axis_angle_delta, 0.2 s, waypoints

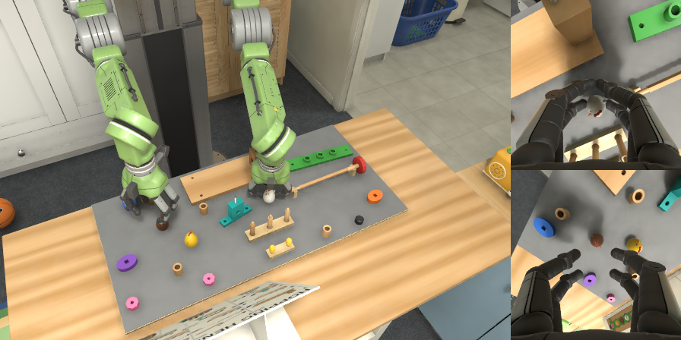R 542 -217 109, -1 -2 -100, 73 68 -2, 44, tips 18 -30 146, 18 30 146, -18 29 147, -18 -29 147. L 552 83 43, -23 12 -97, 44 90 1, 0, tips 18 6 146, 18 -7 146, -18 -21 146, -18 22 147. Base. Camera 1131 -249 869, -59 30 -75, 43 90 2

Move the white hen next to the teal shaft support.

right position: 0.0 0.0 0.0; gripper: 4.3; thumb: 0.0 0.0 0.0; index: 0.0 0.0 0.0; middle: 0.0 0.0 0.0; ring: 0.0 0.0 0.0
left position: 0.0 0.0 -0.1; rotation: 0.81 -0.59 0.03 0.3; thumb: 0.0 -0.3 -0.1; index: 0.0 0.3 -0.1; middle: 0.0 0.5 -0.1; ring: 0.0 -0.5 -0.2
base: 0.0 0.0 0.0
